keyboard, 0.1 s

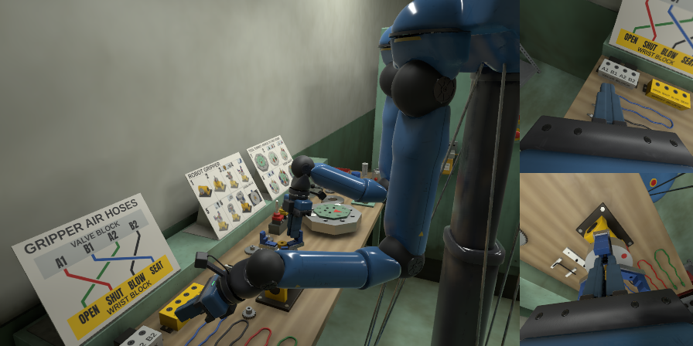R 96 528 1050, -15 98 -9, 53 0 -85, 9. L -178 503 633, -80 57 17, 21 0 98, 0. Base. Camera 1542, -1 29 96, 100 3 0

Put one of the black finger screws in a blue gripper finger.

R> a1 f1 x8
